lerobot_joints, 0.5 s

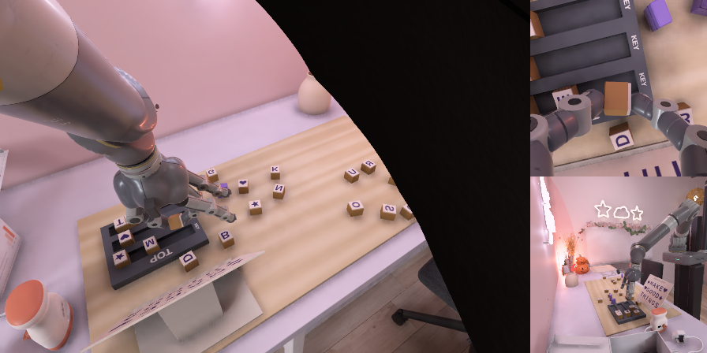R joints -54 57 -50 99 39 45 85, 655 148 88, 20 -11 -97, -40 -92 2, 23, tips 0 -25 176, 30 109 170, 0 21 178, -30 107 169. Torso joints 764. Base. Camera 244 214 510, 61 -44 -66, -62 -78 -5
{"j1.pos": -54.2, "j2.pos": 56.8, "j3.pos": -50.0, "j4.pos": 98.6, "j5.pos": 38.9, "j6.pos": 45.4, "j7.pos": 84.6, "grip.pos": 15, "thumb_x.pos": 0.0, "thumb_y.pos": -25.4, "thumb_z.pos": 175.5, "index_x.pos": 30.3, "index_y.pos": 108.7, "index_z.pos": 169.7, "middle_x.pos": 0.0, "middle_y.pos": 20.5, "middle_z.pos": 177.9, "ring_x.pos": -30.3, "ring_y.pos": 107.3, "ring_z.pos": 169.2, "t1.pos": 763.7, "forward.pos": 0.0, "left.pos": 0.0, "turn_left.pos": 0.0}

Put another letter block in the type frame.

{"j1.pos": -50.7, "j2.pos": 52.3, "j3.pos": -49.2, "j4.pos": 103.1, "j5.pos": 36.0, "j6.pos": 49.8, "j7.pos": 79.7, "grip.pos": 5, "thumb_x.pos": 0.0, "thumb_y.pos": -22.3, "thumb_z.pos": 174.8, "index_x.pos": 30.3, "index_y.pos": 114.5, "index_z.pos": 165.1, "middle_x.pos": 0.0, "middle_y.pos": 15.9, "middle_z.pos": 175.9, "ring_x.pos": -30.3, "ring_y.pos": 107.4, "ring_z.pos": 169.1, "t1.pos": 763.7, "forward.pos": 0.1, "left.pos": 0.0, "turn_left.pos": 0.0}
